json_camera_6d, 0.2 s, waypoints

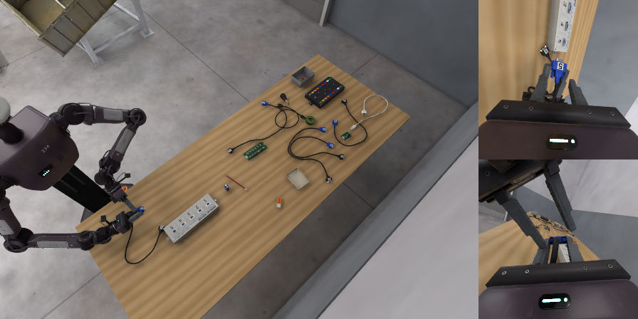R -502 262 1416, 82 -55 13, 41 43 -80, 33. L -528 245 1397, 58 77 27, 43 -1 -90, 42. Base. Camera 1505, -2 -48 -88
{"right": {"position": [-0.502, 0.262, 1.416], "rotation": [-0.387, -0.715, -0.582, 0.413, 0.430, -0.803], "gripper": 0.033}, "left": {"position": [-0.528, 0.245, 1.397], "rotation": [0.692, -0.635, 0.343, 0.433, -0.014, -0.901], "gripper": 0.042}, "base": [0.000, 0.000, 0.000]}

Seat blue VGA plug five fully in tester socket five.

{"right": {"position": [-0.502, 0.262, 1.415], "rotation": [-0.385, -0.714, -0.585, 0.416, 0.431, -0.800], "gripper": 0.000}, "left": {"position": [-0.538, 0.215, 1.393], "rotation": [0.694, -0.635, 0.341, 0.432, -0.013, -0.902], "gripper": 0.058}, "base": [0.000, 0.000, 0.000]}
